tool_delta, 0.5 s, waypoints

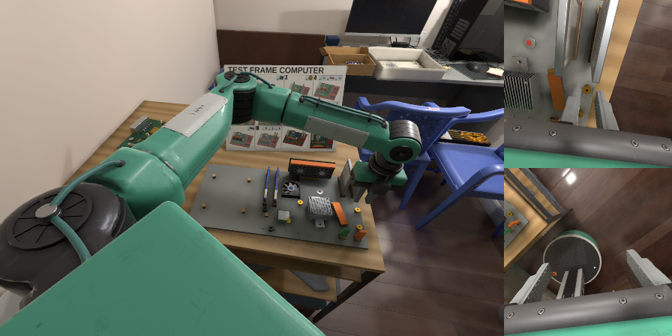R 429 294 65, 0 100 0, 77 0 -64, 110. L 310 512 356, -1 100 0, 99 1 -14, 21. Base. Head 40 47. Camera 577, 0 73 68, 100 0 0

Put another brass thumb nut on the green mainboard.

R500500500500500500500 L490500525499500500500 B500500500
